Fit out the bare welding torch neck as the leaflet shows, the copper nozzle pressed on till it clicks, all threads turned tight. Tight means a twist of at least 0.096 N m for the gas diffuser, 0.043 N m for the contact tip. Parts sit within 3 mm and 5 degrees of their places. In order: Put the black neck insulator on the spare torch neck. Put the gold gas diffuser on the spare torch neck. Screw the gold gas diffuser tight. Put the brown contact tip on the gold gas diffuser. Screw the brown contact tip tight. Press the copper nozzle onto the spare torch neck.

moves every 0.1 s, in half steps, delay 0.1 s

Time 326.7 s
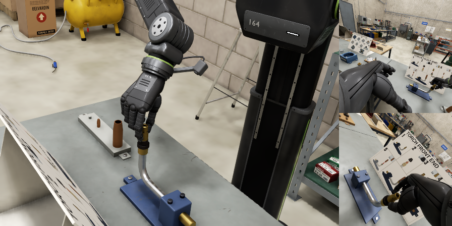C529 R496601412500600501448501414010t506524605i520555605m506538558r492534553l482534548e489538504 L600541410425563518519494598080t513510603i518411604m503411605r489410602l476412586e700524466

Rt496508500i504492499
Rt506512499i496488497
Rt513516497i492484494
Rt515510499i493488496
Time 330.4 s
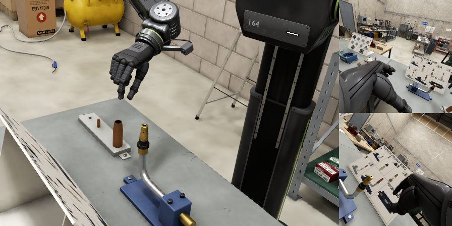C529 R483592434479592466452460422012t512522605i513556605m506537562r492534555l482533550e473537533 L599541410425563518519494598080t513510603i518411604m503411605r489410602l476412586e700524466

R462538581501498498500e487606609
R471530562e503650603
R467524555500500500500e521666598
R462524558502502501500e532644591
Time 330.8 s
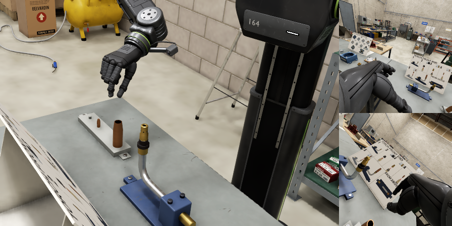C529 R477599448480592465453460422012t512522605i513556605m506537562r492534555l482533550e469552551 L599540410425563518519494598080t513510603i518411604m503411605r489410602l476412586e700524466

R453530570512502495500e527584579
R448538579525502486500
R450544577535500479500
R457550569540500476500
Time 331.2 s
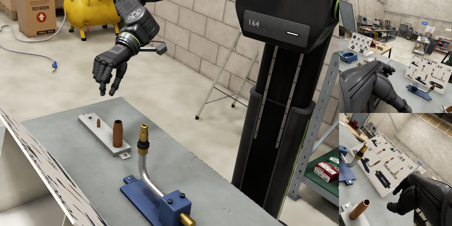C529 R469605461484595473451468419012t512522605i513556605m506537562r492534555l482533550e473567567 L599540410425563518519494598080t513510603i518411604m503411605r489410602l476412586e699524466

R466558553541500474500
R474564540540500476500
R484566525530500482500
R492558514
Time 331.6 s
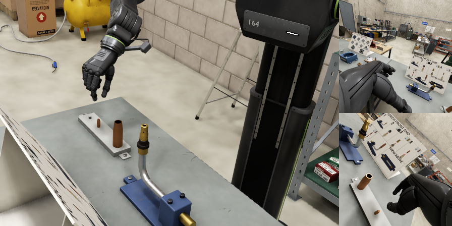C529 R464615470497600495448494415012t512522605i513556605m506537562r492534555l482533550e473566567 L599540410425563518519494598080t513510603i518411604m503411605r489410602l476412586e699524466

R498540506
hold
R501506502
hold
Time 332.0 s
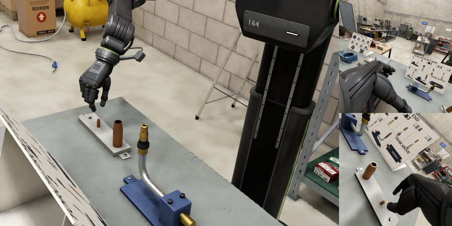C529 R463621471500600500448500414012t512522605i513556605m506537562r492534555l482533550e473567566 L599540410425563518519494598080t513510603i518411604m503411605r489410602l476412586e700524466

hold
hold
R501514502
R501530502
R501546502
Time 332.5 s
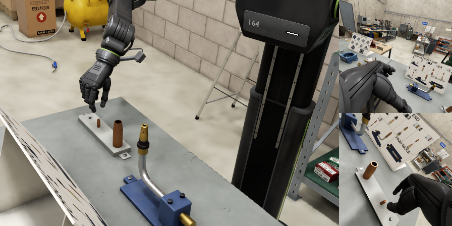C529 R463622471500600500448500415012t512522605i513556605m506537562r492534555l482533550e473567566 L599540410425563518519494598080t513510603i518411604m503411605r489410602l476412586e699524466

R502552501
R499548502
R501538502
R499522502
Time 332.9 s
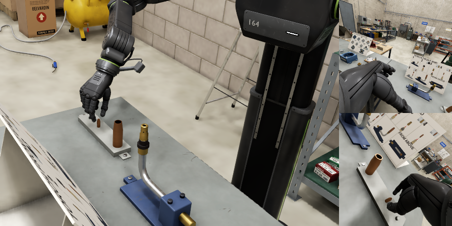C529 R463630471500600500448500415012t512522605i513556605m506537562r492534555l482533550e474571565 L599540410425563518519494598080t513510603i518411604m503411605r489410602l476412586e699524466

R501510502
hold
hold
hold
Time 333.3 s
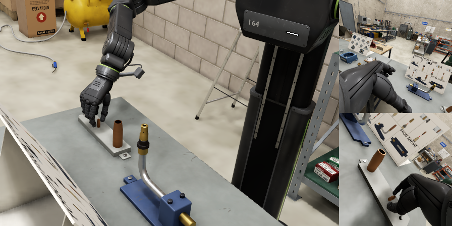C529 R463633471500600500448500415012t512522605i513556605m506537562r492534555l482533550e475572565 L599540410425563518519494598080t513510603i518411604m503411605r489410602l476412586e699524466

hold
hold
R502498501
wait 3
Rt500503500i500498500
Rt500505500i500496500
R499500502t500505500i500496500
Rt500505500i500495500
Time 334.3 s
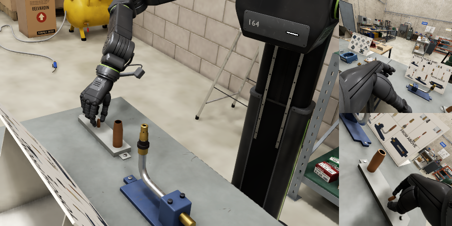C529 R463632471500600500448500415008t513525605i513554605m506537562r492534555l482533550e475572565 L599540410425563518519494598080t513510603i518411604m503411605r489410602l476412586e699524466

Rt500505500i500495500
Rt500504500i501495500
Rt500505500i501495500
Rt500501499i500498499
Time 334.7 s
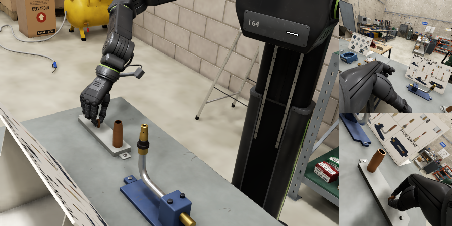C529 R463633471500600500448500415001t513529605i513549606m506537562r492534555l482533550e475572565 L599540410425563518519494598080t513510603i518411604m503411605r489410602l476412586e699524466

Rt501506498i501494498m500499499r500500499l500500499
Rt501508497i501493497m500500497r500500497l500500498
R502496501
R502478501i501493498m500500497l501500498
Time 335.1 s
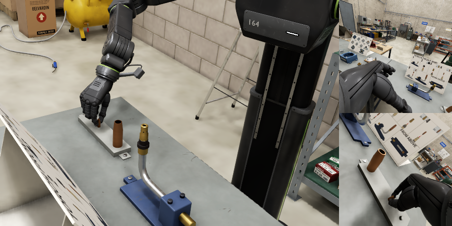C529 R463633471500600500448500415000t513531604i513548605m506537560r492534553l482533548e475572565 L599540410425563518519494598080t513510603i518411604m503411605r489410602l476412586e699524466

R502454501m500500497r500500498l501500498
R501424502r500500498
R502400501
R508382488m500500497r500500498l500500498
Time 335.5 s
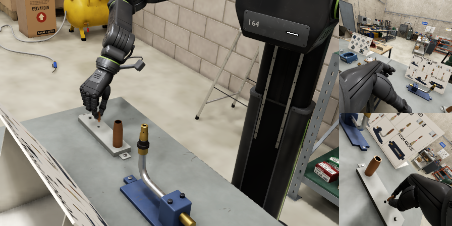C529 R463623471500600500448500415000t513531604i513548605m506537557r492533551l483533546e473568566 L599540410425563518519494598080t513510603i518411604m503411605r489410602l476412586e699524466

R517374470
R533384445
R546400422
R558422402e495482388
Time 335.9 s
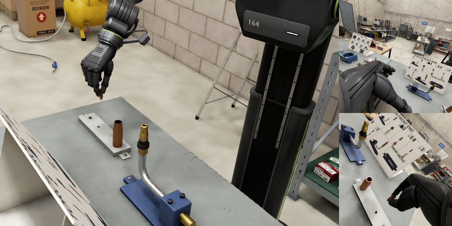C529 R467604463500600500448500415000t513531604i513548605m506537555r492533550l483533545e472564559 L599540410425563518519494598080t513510603i518411604m503411605r489410602l476412586e699524466

R563436391e498464377
R567444386e504446372
R567448384e512432374
R567448386e522422373
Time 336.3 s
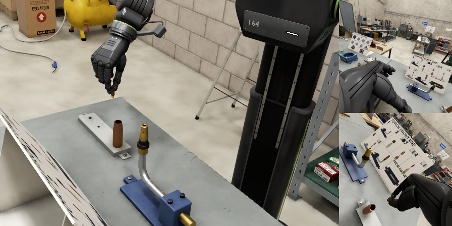C529 R476596447500600500448500415000t513531604i513548605m506537554r492533550l483533545e471560544 L599541410425563518519494598080t513510603i518411604m503411605r489410602l476412586e699524466

R567448386e534422375
R567448386e546422378 Le499500498
R566452388e555440383
R560464393e563460391 Le499508496
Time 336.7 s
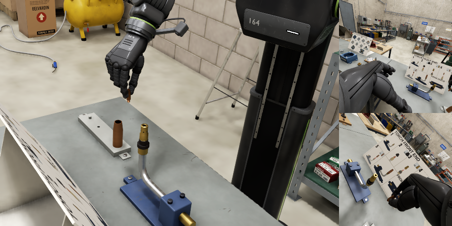C529 R487588428500600501448501415000t513531604i513548605m506537554r492533550l483533545e476547523 L599541410425563518519494598080t513510603i518411604m503411605r489410602l476412586e700523466

R555478406
R538508434
R523524463
R508528488
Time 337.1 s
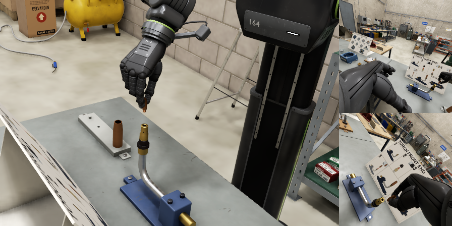C529 R496586412500600501448501415000t513531604i513548605m506537554r492533550l483533545e487543506 L600541409425563518519494598080t513510603i518411604m503411605r489410602l476412586e700524466

hold
R499506502
hold
R501500502
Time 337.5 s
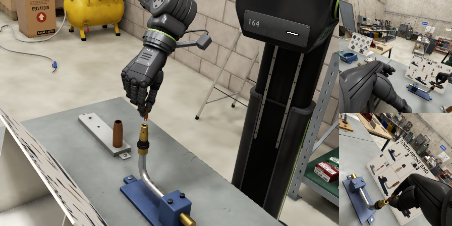C529 R496588412500600500448500415000t513531604i513548605m506537554r492533550l483533545e487544506 L599540410425563518519494598080t513510603i518411604m503411605r489410602l476412586e700524466

hold
R499500504
R498504506
R498506506
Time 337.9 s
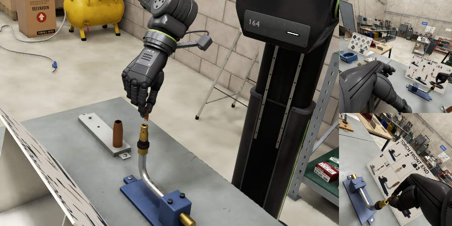C529 R496588412500600500448500415000t513531604i513548605m506537554r492533550l483533545e487544506 L600541410425563518519494598080t513510603i518411604m503411605r489410602l476412586e700524466

R498508506
R499508504
R499508504
R499508504
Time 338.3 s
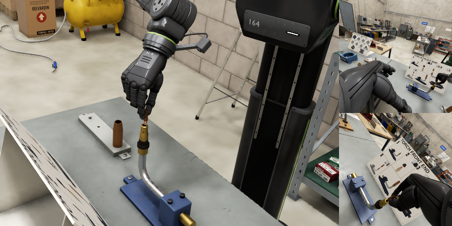C529 R496590412500600500448500415000t513531604i513548605m506537554r492533550l483533545e487545506 L599541410425563518519494598080t513510603i518411604m503411605r489410602l476412586e700524466

R499506504
R499506504
R501506502
R501508502
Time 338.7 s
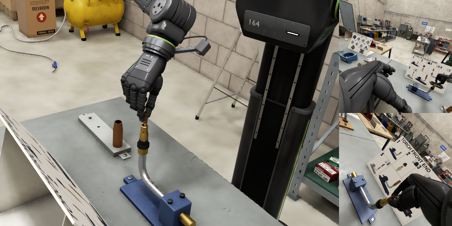C529 R496591412500600500448500415000t513531604i513548605m506537554r492533550l483533545e487545506 L599540410425563518519494598080t513510603i518411604m503411605r489410602l476412586e700524466

R501508502
R501506502
R499498502
hold
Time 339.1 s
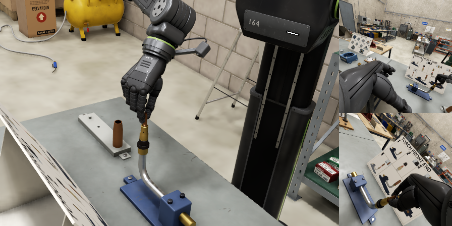C529 R496592412500600500448500415000t512531604i513548605m506537554r492533550l483533545e487546506 L600540410425563518519494598080t513510603i518411604m503411605r489410602l476412586e700524466

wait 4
Rt502505499i501495498r500501499l500501500
Rt500502500i500498500r500501500
Rt500499500i500501500r500499500l500499500
Ri500501500r500499500l500499500
Rt500498500i500502500
Rt500498500i499503500
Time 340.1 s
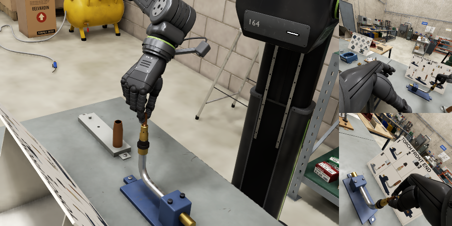C529 R496592412500600500448500415002t512528605i513549606m506537554r492533549l482532545e487546506 L600541410425563518519494598080t513510603i518411604m503411605r489410602l476412586e700524466

Rt500497500i499503500
Ri499503500m500500501r500500501l500500501
Ri500502500m500501503r500500502l500500502
Rt501500500m500500504r500501504
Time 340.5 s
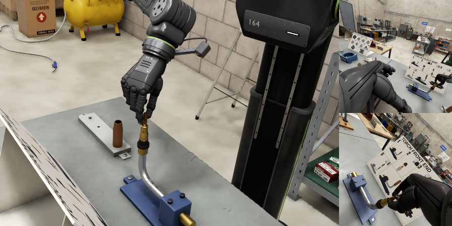C529 R496592412500600500448500415007t512526605i513552606m506537556r492533550l482532546e487546506 L599541410425563518519494598080t513510603i518411604m503411605r489410602l476412586e700524466

hold
Rr500500502l501500501
Rm499500502r500500502l500500501
R501502502l500500501
R499506502m500500502l500500502
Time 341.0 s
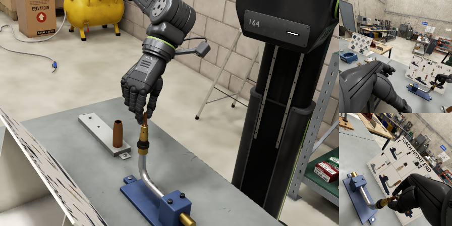C529 R496592412500600500448500415007t513526605i513553606m505537559r492533554l482532547e487546506 L599541410425563518519494598080t513510603i518411604m503411605r489410602l476412586e700524466

Rm500500502r499500501
Rl500500502
hold
Rm500500501
hold
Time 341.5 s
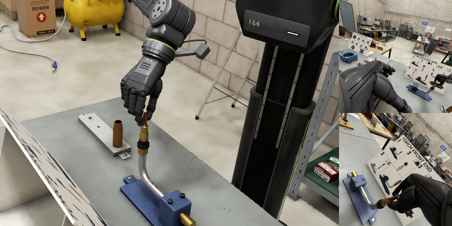C529 R496593412500600500448500415007t513526605i513553606m505537562r491533555l482532550e487546506 L599541410425563518519494598080t513510603i518411604m503411605r489410602l476412586e700524466

hold
Rt500505500i501494500
hold
Rt500505500i501494500
Rt500500499i500494500
Rt500503499i500496499
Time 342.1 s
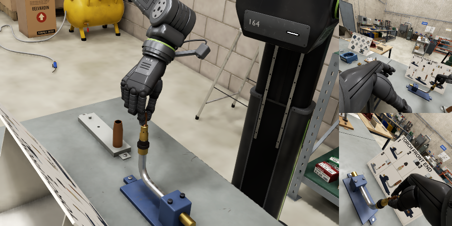C529 R496592412500600500448500415001t513529605i514548606m505537562r491533555l482532550e487546506 L600540410425563518519494598080t513510603i518411604m503411605r489410602l476412586e700524466

Rt501508498i501493497m500500499l501501499
Rt501514496i502489495m500500497r500500498l501501498
Rt501516494i502487494
Rt501515495m500500497r500500497l500500498
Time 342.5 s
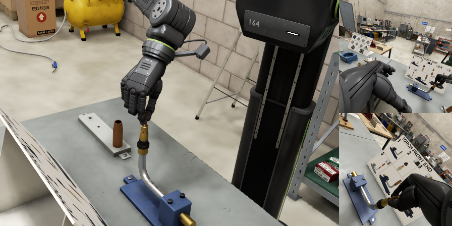C529 R496593412500600500448500415000t513529605i514546605m505537560r491534554l482533548e487546506 L599541410425563518519494598080t513510603i518411604m503411605r489410602l476412586e700524466

Rt501511497i502491497m500500497l500500498
R499498504t501507498i501494498r500500498
Rm500500497r500500498l500500498
Rl500501498
Rr500501498
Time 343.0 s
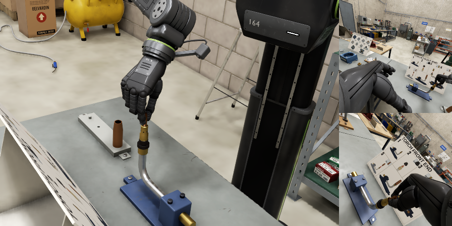C529 R496593412500600500448500415000t513529605i514547605m505537555r491533551l482534545e487546506 L600541410425563518519494598080t513510603i518411604m503411605r489410602l476412586e700524466

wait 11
R499498504
Rr500501499
Rt500508498i501493498
hold
Ri501492497
Rt501509497m500500499
Rl500500499
Rt501507498i501493498m500500501r500500501l500500501
Rt499496500i500504500m500500503r500500502
Rt498495500i501505500l500500502
R499498504t495497500i504503500m500500503r500500502l500500502
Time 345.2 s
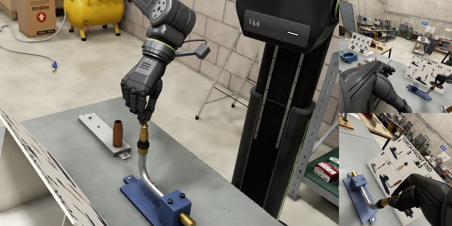C529 R496592412500600500448500415002t512528605i514548605m505537557r492535550l482534545e487546506 L600541410425563518519494598080t513510603i518411604m503411605r489410602l476412586e700524466

Rt492501500i507500500
Rt492504500i508496500m500500502r500499502l501499502
Rt495505500i505495500
Rt502508500i500493499
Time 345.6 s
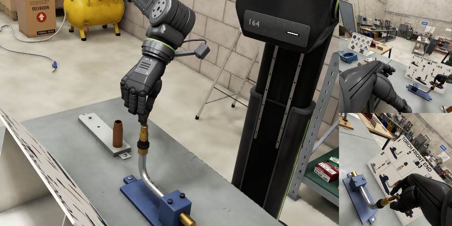C529 R496592412500600500448500415002t504528605i522548606m505537559r492535552l482534548e487546506 L599541410425563518519494598080t513510603i518411604m503411605r489410602l476412586e700524466

Rt508511499i495488497m500500501r500500501
Rt512513497i495486495
Rt512507499i496491497l500500501
Rt511507498
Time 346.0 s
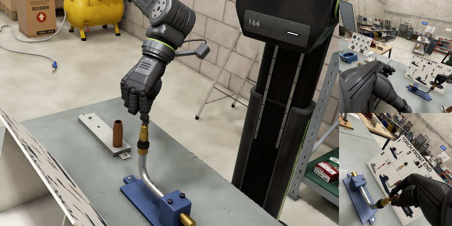C529 R496592412500600500448500415000t506534605i520543605m505537560r492534553l482533548e487546506 L599541410425563518519494598080t513510603i518411604m503411605r489410602l476412586e700524466

Ri496490496
Rt510510496i497489495m500500501
Rt510512496
Rt509513495i498488494r500500501
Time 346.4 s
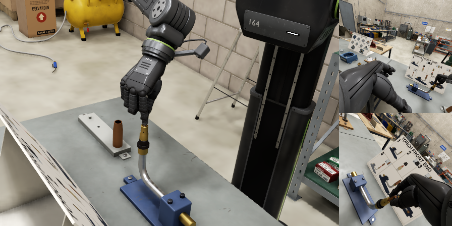C529 R495592412500600500448500415000t509531605i518544606m505537561r492534554l482533549e487546506 L599541410425563518519494598080t513510603i518411604m503411605r489410602l476412586e700524466

hold
Rt508515494
hold
Rt502498500i498502500
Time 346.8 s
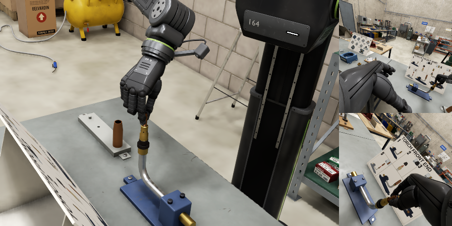C529 R495593412500600500448500415000t511530605i515546606m505537561r492534554l482533549e487546506 L599540410425563518519494598080t513510603i518411604m503411605r489410602l476412586e700524466

Rt502495500i498505500
Rt501495500i498505500
Rt498497500i502503500
Rt493500500i506500500
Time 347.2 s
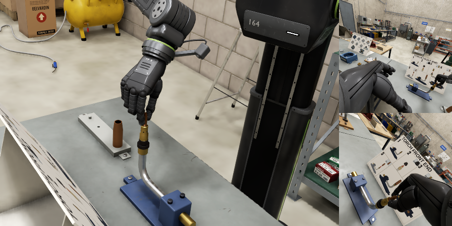C529 R496592412500600500448500415004t513527605i513550606m505537561r492534554l482533549e487546506 L600540410425563518519494598080t513510603i518411604m503411605r489410602l476412586e700524466

Rt491503500i509497500
Rt492505500i508495500
Rt498507500i502494499
Rt506510499i497490497
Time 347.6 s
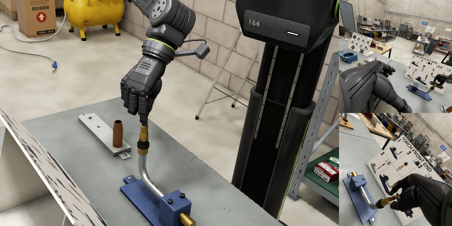C529 R496592412500600500448500415001t503529605i523547606m505537561r492534554l482533549e487546506 L599541410425563518519494598080t513510603i518411604m503411605r489410602l476412586e700524466

Rt511513497i494486495
Rt512508498i495490497
hold
Rt511507498
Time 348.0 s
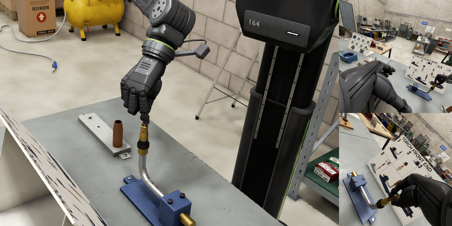C529 R496592412500600500448500415000t507533605i519544606m505537561r492534554l482533549e487546506 L600541410425563518519494598080t513510603i518411604m503411605r489410602l476412586e700524466

Rt510510497i498490496
Rt510512496i499489495
Rt509513495
Rt508514495i500487494
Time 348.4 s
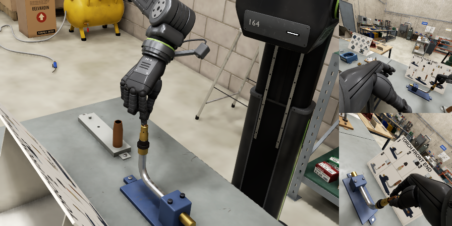C529 R496592412500600500448500415000t510530605i517545606m505537561r492534554l482533549e487546506 L599541410425563518519494598080t513510603i518411604m503411605r489410602l476412586e700524466

Rt507515494
Ri499486494
Rt502499500i495502500
Rt502496500i495504500
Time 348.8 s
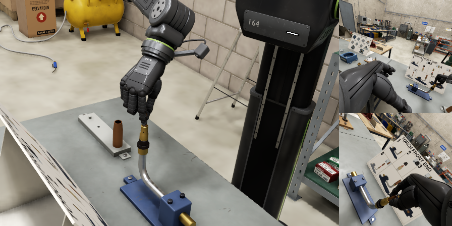C529 R495592412500600500448500415000t511531605i517545606m505537561r492534554l482533549e487546506 L599541410425563518519494598080t513510603i518411604m503411605r489410602l476412586e700524466

Rt503495500i497506500
Rt500496500i500504500
Rt495498500i504502500
Rt491502500i508498500
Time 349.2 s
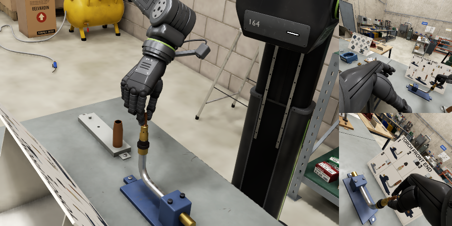C529 R496592412500600500448500415005t513526605i513551606m505537561r492534554l482533549e487546506 L600540410425563518519494598080t513510603i518411604m503411605r489410602l476412586e700524466

Rt491505500i509495500
Rt495506500i505494500
Rt503509499i499491498
Rt510512498i495487496
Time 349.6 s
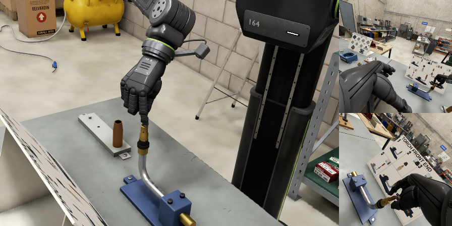C529 R496592412500600500448500415001t503529605i523547606m505537561r492534554l482533549e487546506 L599541410425563518519494598080t513510603i518411604m503411605r489410602l476412586e700524466

Rt511513497i494486495
Rt512507499i496491497
Rt511507498i497492496
Rt511509497
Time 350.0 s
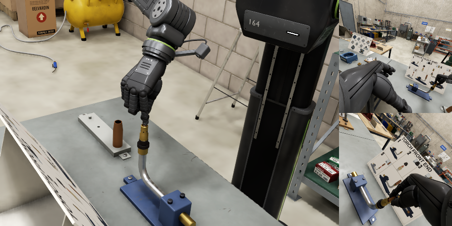C529 R496592412500600500448500415000t506533605i518544606m505537561r492534554l482533549e487546506 L600541410425563518519494598080t513510603i518411604m503411605r489410602l476412586e700524466

Rt511511496i498490495
Rt510512496i498489495
Rt509513495i498487494
Rt508514495
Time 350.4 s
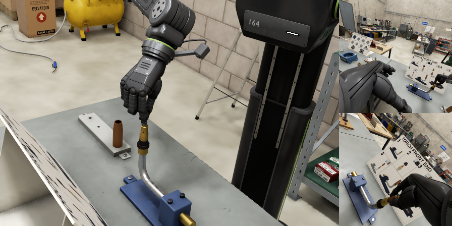C529 R496592412500600500448500415000t510531605i516546606m505537561r492534554l482533549e487546506 L599541410425563518519494598080t513510603i518411604m503411605r489410602l476412586e700524466

hold
hold
Rt501498500i500502500
Rt500495500i499505500
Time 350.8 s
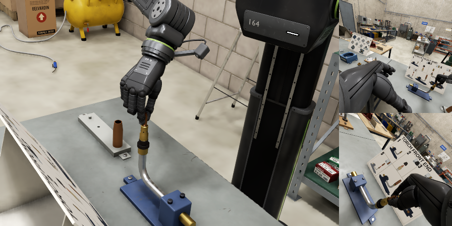C529 R495593412500600500448500415000t513530605i513546606m505537561r492534554l482533549e487546506 L599540410425563518519494598080t513510603i518411604m503411605r489410602l476412586e700524466

Ri500505500
Rt496497500i503503500
Rt493501500i507500500
Rt491504500i509496500
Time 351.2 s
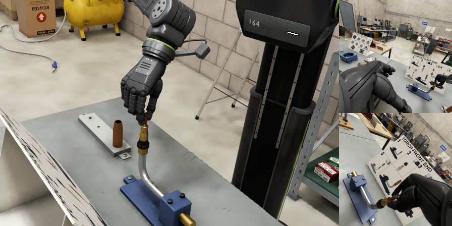C529 R496592412500600500448500415006t512526605i514551606m505537561r492534554l482533549e487546506 L600541410425563518519494598080t513510603i518411604m503411605r489410602l476412586e700524466

Rt493506500i506495500
Rt499507499i501493499
Rt507511498i496489497
Rt512513497i495486495
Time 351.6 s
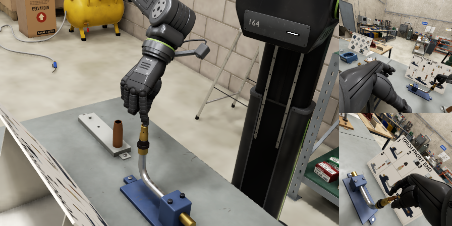C529 R496592412500600500448500415000t504532605i522545605m505537561r492534554l482533549e487546506 L599541410425563518519494598080t513510603i518411604m503411605r489410602l476412586e700524466

Rt512507499i496491497
hold
Rt511508498i496491496
Rt510509497
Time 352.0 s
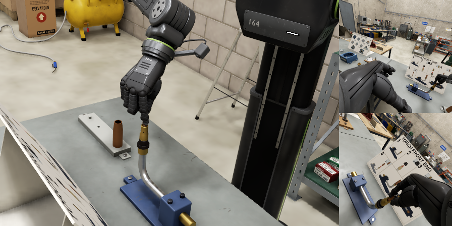C529 R495592412500600500448500415000t508533605i519544606m505537561r492534554l482533549e487546506 L599540410425563518519494598080t513510603i518411604m503411605r489410602l476412586e700524466

Rt510511496i498489495
Rt510512495i498488494
Rt510513495
Rt509514495
